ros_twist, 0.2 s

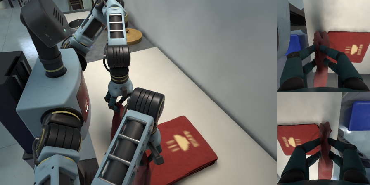R 297 -274 1079, -3 -1 -100, -97 -23 3, 4, tips 19 -7 128, 19 12 128, -19 12 128, -19 -7 127. L 256 -58 1080, -3 0 -100, 97 22 -3, 2, tips 18 -5 128, 19 -23 130, -19 -16 128, -19 5 125. Base. Camera 241 -545 1595, 12 72 -68, 98 -18 -1

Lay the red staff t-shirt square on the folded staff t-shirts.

right_twist: {linear: {x: 0.077, y: 0.017, z: -0.065}, angular: {x: 0.00, y: 0.10, z: 0.00}}
right_gripper: {position: 0.000}
right_thumb: {thumb_x: 0.000, thumb_y: 0.000, thumb_z: 0.000}
right_index: {index_x: 0.000, index_y: 0.000, index_z: 0.000}
right_middle: {middle_x: 0.000, middle_y: 0.000, middle_z: 0.000}
right_ring: {ring_x: 0.000, ring_y: 0.000, ring_z: 0.000}
left_twist: {linear: {x: 0.078, y: 0.018, z: -0.059}, angular: {x: -0.05, y: 0.07, z: 0.02}}
left_gripper: {position: 0.000}
left_thumb: {thumb_x: 0.000, thumb_y: 0.000, thumb_z: 0.000}
left_index: {index_x: 0.000, index_y: 0.000, index_z: 0.000}
left_middle: {middle_x: 0.000, middle_y: 0.000, middle_z: 0.000}
left_ring: {ring_x: 0.000, ring_y: 0.000, ring_z: 0.000}
cmd_vel: {linear: {x: 0.000, y: 0.000}, angular: {z: 0.00}}
